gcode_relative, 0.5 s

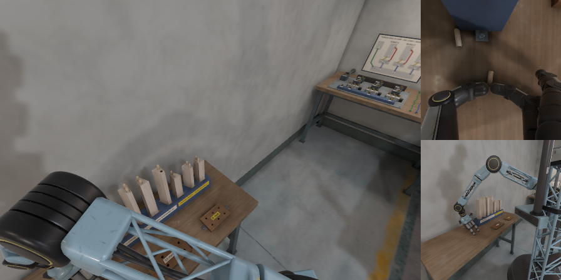R 348 637 8, 7 -28 -96, -85 -52 9, 2, tips 0 -17 158, 30 100 174, 0 9 160, -30 110 168. Base. Camera 24 193 908, 76 -10 -64, -13 -99 0

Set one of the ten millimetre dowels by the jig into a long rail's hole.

G91 G1 X-7.1 Y2.7 Z0.7 A0.0 B0.0 C0.0 S0.0
M100 (thumb) 0.0 -1.2 1.2
M100 (middle) 0.0 2.4 2.3
M100 (ring) 0.0 3.7 -2.2
